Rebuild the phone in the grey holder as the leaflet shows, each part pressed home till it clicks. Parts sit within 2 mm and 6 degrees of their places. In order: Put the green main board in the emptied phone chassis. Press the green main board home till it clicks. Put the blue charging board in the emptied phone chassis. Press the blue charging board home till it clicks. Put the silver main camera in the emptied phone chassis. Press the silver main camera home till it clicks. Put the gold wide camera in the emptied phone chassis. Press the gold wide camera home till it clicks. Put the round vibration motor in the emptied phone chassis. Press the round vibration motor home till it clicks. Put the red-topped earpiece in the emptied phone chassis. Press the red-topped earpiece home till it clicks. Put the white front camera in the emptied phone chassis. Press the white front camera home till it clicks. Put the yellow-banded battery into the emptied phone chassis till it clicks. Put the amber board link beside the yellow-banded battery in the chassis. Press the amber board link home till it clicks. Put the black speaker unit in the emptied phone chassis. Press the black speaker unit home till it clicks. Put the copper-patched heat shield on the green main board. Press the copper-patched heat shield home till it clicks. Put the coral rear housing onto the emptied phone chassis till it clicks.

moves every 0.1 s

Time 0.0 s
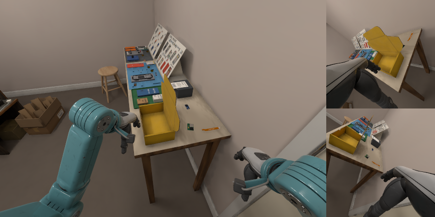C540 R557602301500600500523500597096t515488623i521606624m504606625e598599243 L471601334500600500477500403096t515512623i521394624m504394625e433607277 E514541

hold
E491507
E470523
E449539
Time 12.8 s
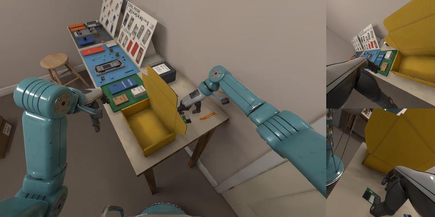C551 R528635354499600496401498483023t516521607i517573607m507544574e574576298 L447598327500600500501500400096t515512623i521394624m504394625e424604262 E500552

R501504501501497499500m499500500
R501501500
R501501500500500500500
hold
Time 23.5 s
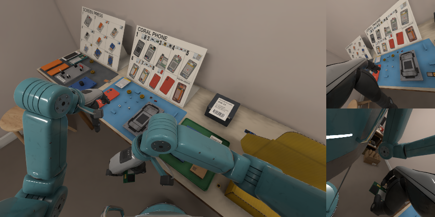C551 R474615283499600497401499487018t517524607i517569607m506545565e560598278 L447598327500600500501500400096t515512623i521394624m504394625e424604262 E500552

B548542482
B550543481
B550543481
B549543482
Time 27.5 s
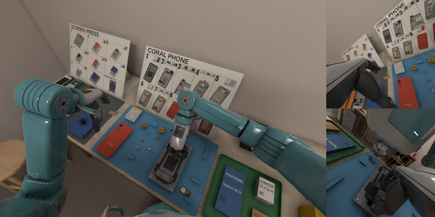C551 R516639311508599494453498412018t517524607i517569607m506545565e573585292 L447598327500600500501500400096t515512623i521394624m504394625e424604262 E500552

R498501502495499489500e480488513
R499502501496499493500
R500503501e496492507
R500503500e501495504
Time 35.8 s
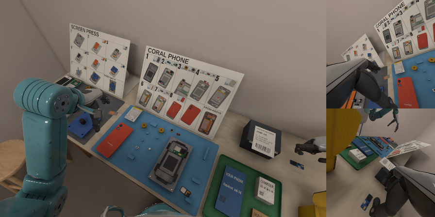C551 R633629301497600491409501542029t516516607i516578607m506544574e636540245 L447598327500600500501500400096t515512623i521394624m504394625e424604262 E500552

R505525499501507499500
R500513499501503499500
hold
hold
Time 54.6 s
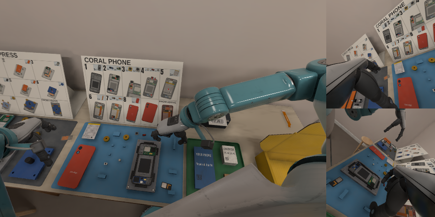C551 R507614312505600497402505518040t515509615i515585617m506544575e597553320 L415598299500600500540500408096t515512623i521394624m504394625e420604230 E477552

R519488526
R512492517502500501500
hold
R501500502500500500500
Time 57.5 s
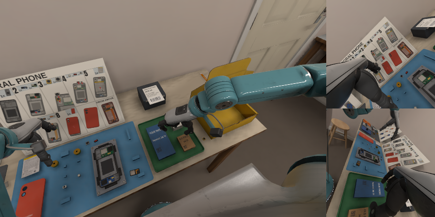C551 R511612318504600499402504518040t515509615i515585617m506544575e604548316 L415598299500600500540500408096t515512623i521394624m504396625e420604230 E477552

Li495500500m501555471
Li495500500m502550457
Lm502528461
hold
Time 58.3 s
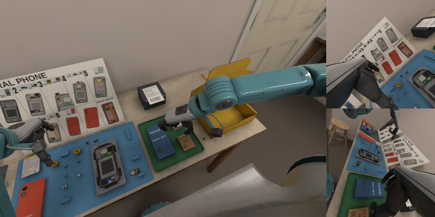C551 R511612318504600499402504518040t515509615i515585617m506544575e604548316 L415598299500600500540500408072t515512623i515395624m506457575e420604230 E477552

L500505503t500491502i500514502m500500499
L500509506t500489501i500516497
L501513509500501500500t500488500i500512493
L501517511501502500500t500491498i500511486
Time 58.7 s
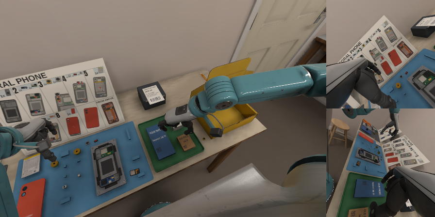C551 R511612318504600499402504518040t515509615i515585617m506544575e604548316 L415601301500600500540500408051t515501625i515413622m506457574e421605229 E477552

L501521514501503501500t500491493i501511485
L501525516501503501500t500488486i501510490
L501528519501504501500t500489484i501510495
L502530520501504500500t500490488i501509499
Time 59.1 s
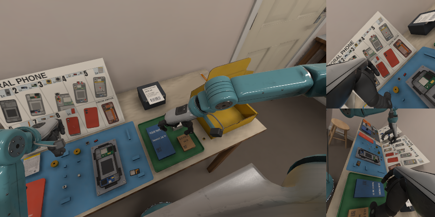C551 R511612318504600499402504518040t515509615i515585617m506544575e604548316 L416611308499600501535501406030t516487612i516426608m506457574e422606226 E477552

L501530520501504500500t501489494i501508500
L501530519502504501500t501490498
L502530518502504501500t502489499i501505500
L502530517501504500500
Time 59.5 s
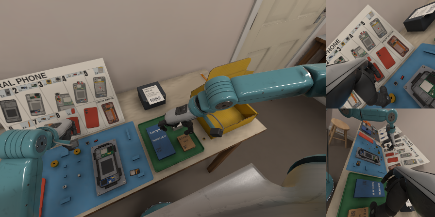C551 R511612318504600499402504518040t515509615i515585617m506544575e604548316 L416624316498600502530502405014t517475606i517434608m506457574e424606226 E477552

L501526514501503500500t500502500
L500522510501503501500t499503499i500504498m500500499
L500517505t499500500i499500500m500499500
L500513502t500497500
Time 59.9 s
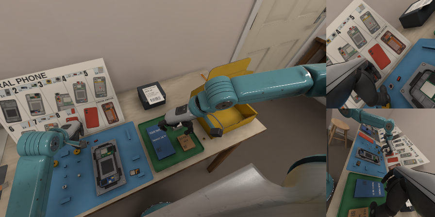C551 R511612318504600499402504518040t515509615i515585617m506544575e604548316 L416633320498600502526503403012t517474606i518438607m506457573e425607226 E477552

L500507501t501496501i500499501m500500501
Lt501500500i500502500
Lt501497499i501505498m500500498
Lt500499500i500499500m500499500
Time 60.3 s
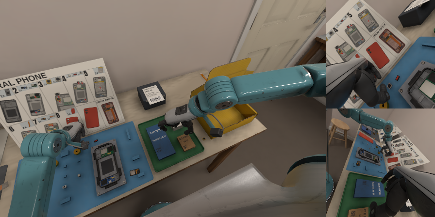C551 R511612318504600499402504518040t515509615i515585617m506544575e604548316 L416635321498600503526503403009t518471606i518438608m506457574e425607226 E477552

Li500498500m500500501
L500505500e496499498
L500513500e495500496
L500519499e499501495
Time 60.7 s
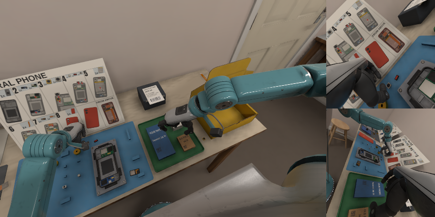C551 R511612318504600499402504518040t515509615i515585617m506544575e604548316 L416638321498600503526503403009t517470607i518436608m506457575e424607225 E477552

L500521499e503502495
L500519500501499500500e501501496
L501515500e497500496
L500509499
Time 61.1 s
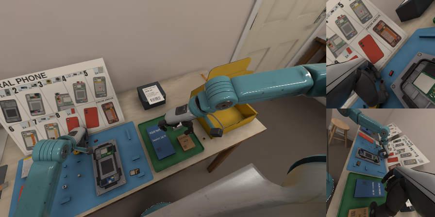C551 R511612318504600499402504518040t515509615i515585617m506544575e604548316 L416645320498600503527504404009t517470607i518436608m506457575e424607223 E477552

hold
hold
L500502500
Lt500496500i500505500
hold
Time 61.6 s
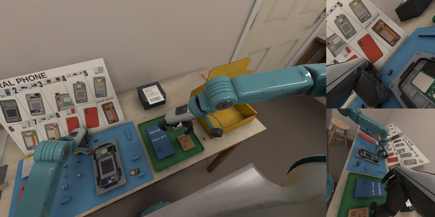C551 R511612318504600499402504518040t515509615i515585617m506544575e604548316 L416646320498600504527504404006t517468606i518438608m506457575e424607223 E477552

hold
Li500505500
Lt500502500i500501500
Lt500500499i500502499m500500498
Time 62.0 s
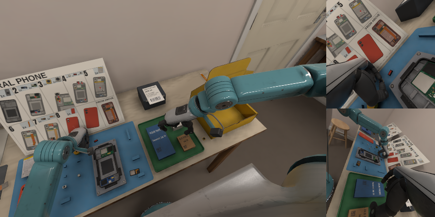C551 R511612318504600499402504518040t515509615i515585617m506544575e604548316 L416646321498600504527504404003t517467606i518441608m506457574e424607223 E477552

Lt501497498i501504497m500500497
Lt501496498i501504498m500500497
Lt501495499i501505499m500500497
L500502500m500500497
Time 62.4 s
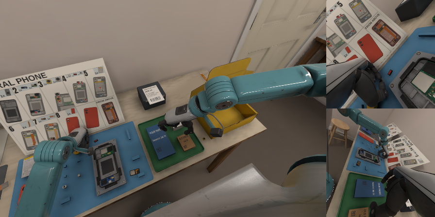C551 R511612318504600499402504518040t515509615i515585617m506544575e604548316 L416646320498600504527504404003t518466606i519441607m506457571e424607223 E477552

Li501505498m500500497
Lm500500497
hold
Lm500500497
hold
L500501500m500500497
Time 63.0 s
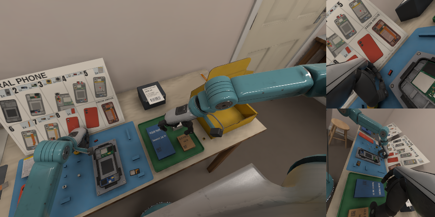C551 R511612318504600499402504518040t515509615i515585617m506544575e604548316 L416646321498600504527504404002t518466606i519441607m506457566e424607223 E477552

L500496500500503500500
L500490500500508500500
L500485499500515500500t500494498i500506498m500499499
L502483498500522500500
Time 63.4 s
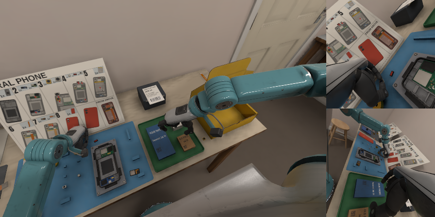C551 R511612318504600499402504518040t515509615i515585617m506544575e604548316 L417641320498600504512504401003t518467607i518442608m506456564e419605223 E477552

L504484498500525500500
L506485497500525499500
L508487495500525499500
L510489493500525499500
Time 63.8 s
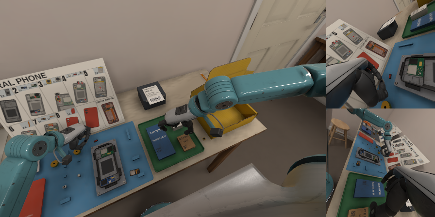C551 R511612318504600499402504518040t515509615i515585617m506544575e604548316 L420635318500600505476504403003t517467607i518442608m506456563e409600223 E477552

L512493492499525499500
L513496492499525499500
L514498492500525499500
L514499492500525500500
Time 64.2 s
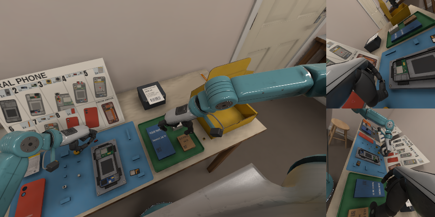C551 R511612318504600499402504518040t515509615i515585617m506544575e604548316 L425634315502600504443504418003t517467607i518442608m506456563e403596224 E477552

L514501491499525500500
L513502492499525500500
L513504492499525499500t501494496m500499499
L512507493500524499500
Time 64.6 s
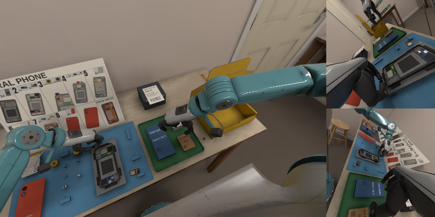C551 R511612318504600499402504518040t515509615i515585617m506544575e604548316 L431635312503600502417504444003t517467607i518442608m506455563e401594229 E477552

L508511495500519500500
L504512498500514500500
L502508499
L501503500499503500500
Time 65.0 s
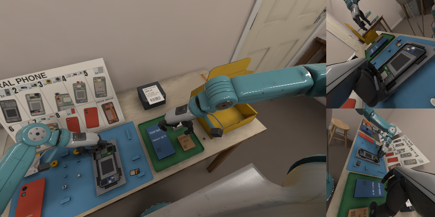C551 R511612318504600499402504518040t515509615i515585617m506544575e604548316 L433639311504600502409504459003t517466606i518442608m506455562e402593232 E477552

hold
L500500500500500500500
hold
hold
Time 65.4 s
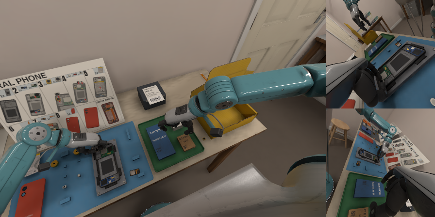C551 R511612318504600499402504518040t515509615i515585617m506544575e604548316 L433639311504600502409504459003t517466606i518442608m506455562e402593233 E477552

L500500500499501500500
L500502500498504499500
L500503500497505499500
L500504500
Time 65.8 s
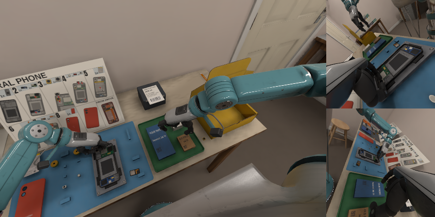C551 R511612318504600499402504518040t515509615i515585617m506544575e604548316 L433640310504600498407504463003t517466606i518442608m506455562e402592235 E477552

L500503500
hold
L500501500
L500501500
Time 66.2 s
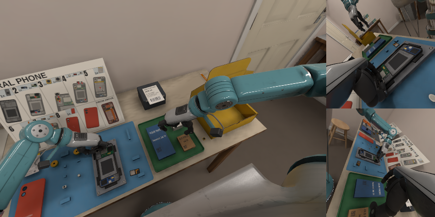C551 R511612318504600499402504518040t515509615i515585617m506544575e604548316 L433640310504600498407503464003t517466606i518442608m506455562e402592235 E477552

hold
hold
L500501500500500499500t501496498i501504498
L500501500499500499500t500499499i500501499
Lt500501500i500499500
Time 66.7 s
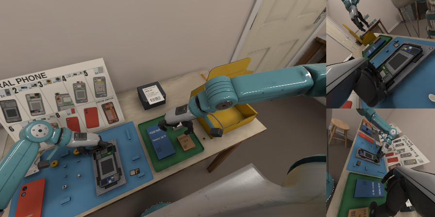C551 R511612318504600499402504518040t515509615i515585617m506544575e604548316 L433641310505600498407504463003t518466606i518441608m506455562e402592235 E477552

L500500500499500500500t500502500i500499500
L500495500498500501500t500503501i500498500
L498490499496500503500t500504501i500497500
L492487497493500506500t500507500i499492499m500501505
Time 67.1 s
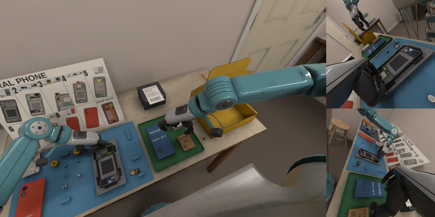C551 R511612318504600499402504518040t515509615i515585617m506544575e604548316 L432638310502600493407500463008t517470607i518439608m506455563e402592237 E477552

L485488494490499508500t499511501i498487499m500501506
L483492493490499508500t498515504i498484500m500500506
L484496494491500506500t497516510i498483509m500500506
L490499496494500504500t498511507m500500505
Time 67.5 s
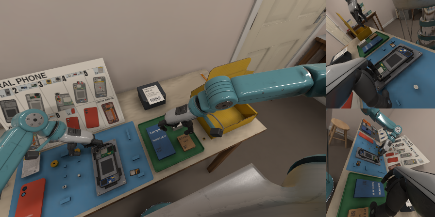C551 R511612318504600499402504518040t515509615i515585617m506544575e604548316 L425635307493598480408486464034t515487613i515419613m506456571e399588240 E477552

Lm500501504
Lt500502501m500501503
hold
Lm500500501
L500502500
